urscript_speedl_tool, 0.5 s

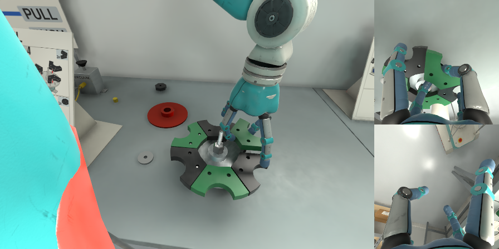R 409 196 -250, 1 100 0, 51 0 86, 46, tips 0 -29 123, 93 0 111, 0 29 123, -96 0 109. L 116 250 250, -3 100 -1, 95 3 31, 30, tips 0 22 122, 76 0 122, 0 -22 122, -76 0 121. Base. Head 50 42. Camera 339, 0 66 75, 100 0 0

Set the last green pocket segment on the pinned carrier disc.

speedl(in_tool([0.000, 0.000, 0.000, 0.00, 0.00, 0.00]), a=5) # right
rq_move(164) # right
set_thumb([0.000, 0.000, 0.000]) # right
set_index([0.000, 0.000, 0.000]) # right
set_middle([0.000, 0.000, 0.000]) # right
set_ring([0.000, 0.000, 0.000]) # right
speedl(in_tool([0.000, -0.001, 0.035, 0.00, 0.00, 0.00]), a=5) # left
rq_move(224) # left
set_thumb([0.000, 0.000, 0.000]) # left
set_index([0.000, 0.000, 0.000]) # left
set_middle([0.000, 0.000, 0.000]) # left
set_ring([0.000, 0.000, 0.000]) # left
set_base([0.000, 0.000, 0.000])
set_head([0.00, 0.00])
